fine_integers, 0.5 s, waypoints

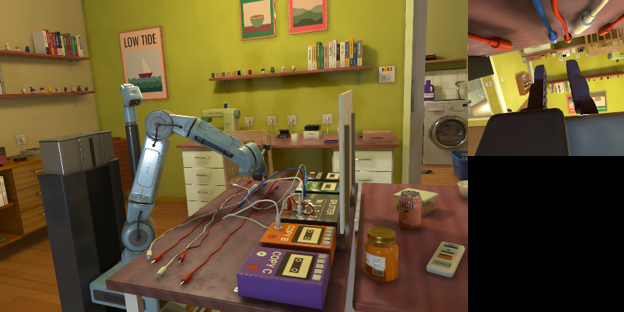R 462 302 52, 4 82 -58, -100 5 0, 24. Base. Camera 853 -972 392, -37 91 -19, 93 36 -7
46169,30230,5160,-15994,16801,8334,2379,0,0,0

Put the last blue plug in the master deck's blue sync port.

46169,30307,4823,-15988,16809,8350,2378,1,-58,0
